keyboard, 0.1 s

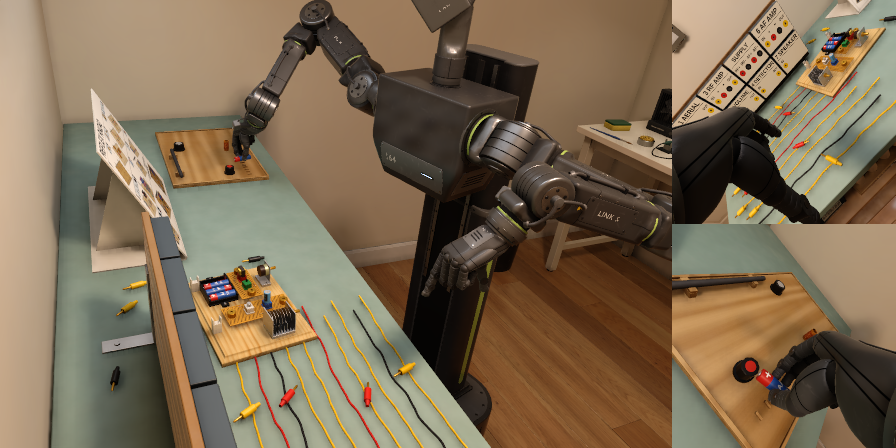R -221 618 1485, 1 100 0, -60 1 80, 9, tips 13 30 104, 20 52 105, 5 52 104, -8 34 48, -18 34 44. L 227 498 718, 0 100 0, 97 0 23, 60, tips 13 11 103, 13 -88 104, 5 -36 62, -9 -33 56, -18 -33 51. Base. Camera 679, 4 48 88, 100 -8 0

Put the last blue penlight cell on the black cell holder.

R> a2 s17 q8 x9
